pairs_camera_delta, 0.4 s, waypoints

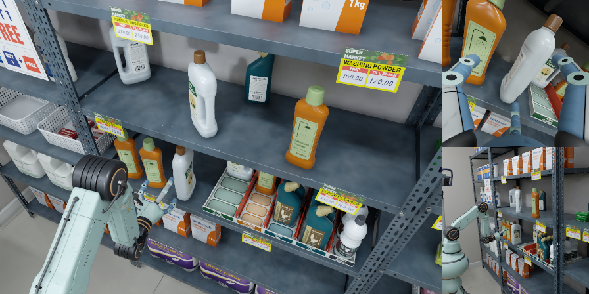R -214 156 1193, 32 -66 68, 95 23 -22, 130, tips 0 -73 147, 63 37 147, -63 36 146. Base. Camera 1071, 0 -72 -69

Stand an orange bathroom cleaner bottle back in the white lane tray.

position x=-77 y=-22 z=+26 rotation rx=-0.6 ry=-1.3 rz=-0.7 grip=+1 thumb thumb_x=+0 thumb_y=+0 thumb_z=+0 index index_x=+0 index_y=+0 index_z=+0 middle middle_x=+0 middle_y=+0 middle_z=+0 | base forward=+0 left=+0 turn_left=+0.0
